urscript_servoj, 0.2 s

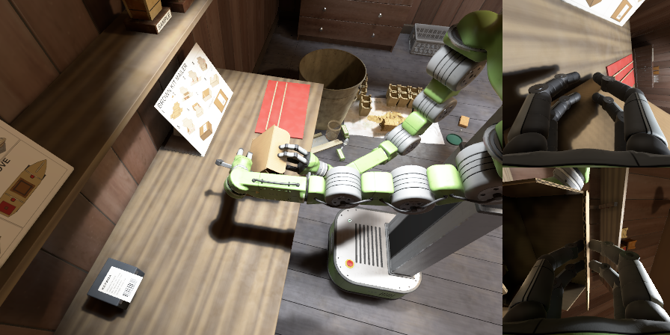R joints -40 -9 17 82 -109 -52 128, 574 24 172, 92 0 39, -39 0 92, 2, tips 18 -7 147, 18 11 146, -18 11 146, -18 -8 147. L joints 1 49 19 20 81 -95 98, 725 17 88, 17 -78 -61, -29 -63 72, 18, tips 19 17 147, 18 -17 146, -18 -16 147, -18 18 147. Torso joints 679. Base. Camera 533 649 996, 13 -55 -83, -98 -19 -3
servoj([-0.7019, -0.1518, 0.3017, 1.4334, -1.9048, -0.9110, 2.2307]) # right
rq_move(250) # right
set_thumb([0.018, -0.007, 0.147]) # right
set_index([0.018, 0.011, 0.146]) # right
set_middle([-0.018, 0.011, 0.146]) # right
set_ring([-0.018, -0.008, 0.147]) # right
servoj([0.0225, 0.8520, 0.3270, 0.3415, 1.4153, -1.6538, 1.7161]) # left
rq_move(219) # left
set_thumb([0.019, 0.017, 0.147]) # left
set_index([0.018, -0.017, 0.146]) # left
set_middle([-0.018, -0.016, 0.147]) # left
set_ring([-0.018, 0.018, 0.147]) # left
set_torso([0.679])
set_base([0.000, 0.000, 0.0000])

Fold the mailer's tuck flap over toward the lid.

servoj([-0.7652, -0.2937, 0.4419, 1.5601, -1.5744, -0.8895, 1.8784]) # right
rq_move(233) # right
set_thumb([0.018, -0.014, 0.147]) # right
set_index([0.018, 0.016, 0.146]) # right
set_middle([-0.018, 0.016, 0.146]) # right
set_ring([-0.018, -0.015, 0.147]) # right
servoj([0.0222, 0.8451, 0.3331, 0.3450, 1.4152, -1.6529, 1.7186]) # left
rq_move(218) # left
set_base([0.000, 0.000, -0.0001])
